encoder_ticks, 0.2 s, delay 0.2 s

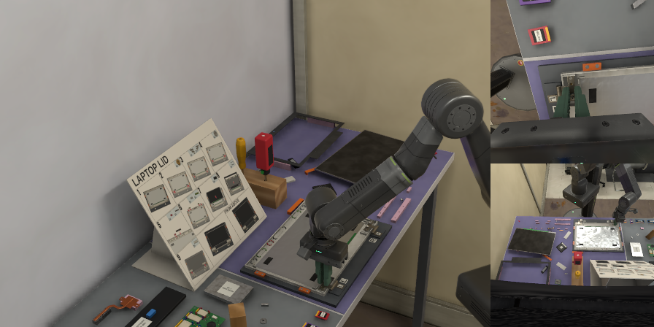R joints -79 42 85 0 54 -49, 224 487 36, 0 0 -100, 79 62 0, 7. Torso joints 428. Base. Camera -906 1013 1142, 82 -25 -52, -33 -94 -7
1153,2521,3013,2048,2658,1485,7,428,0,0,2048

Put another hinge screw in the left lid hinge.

1154,2516,3012,2048,2664,1485,5,428,0,0,2048
